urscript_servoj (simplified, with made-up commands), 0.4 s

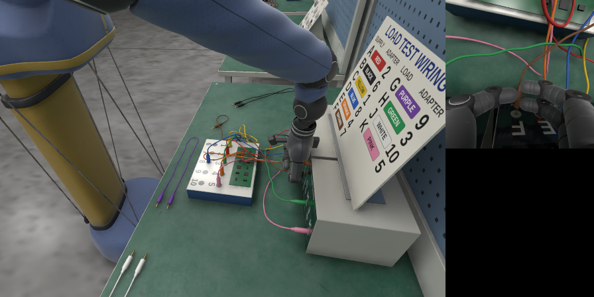R joints 89 44 -120 84 -54 9 48, 814 -357 849, -1 15 -99, 11 98 15, 3, tips 0 -15 159, 15 10 161, -15 11 160. Torso joints 849. Base. Camera 640 -906 1416, -5 76 -65, 100 2 -5
servoj([1.5518, 0.7606, -2.1027, 1.4647, -0.9359, 0.1524, 0.8347])
rq_move(251)
set_thumb([0.000, -0.015, 0.159])
set_index([0.015, 0.010, 0.161])
set_middle([-0.015, 0.011, 0.160])
set_torso([0.849])
set_base([0.000, 0.000, 0.0000])

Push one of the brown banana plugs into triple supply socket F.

servoj([1.5512, 0.7746, -2.0995, 1.4886, -0.9135, 0.1114, 0.8386])
rq_move(255)
set_thumb([0.000, -0.003, 0.151])
set_index([0.015, 0.002, 0.156])
set_middle([-0.015, 0.000, 0.154])
set_base([0.000, 0.000, 0.0002])
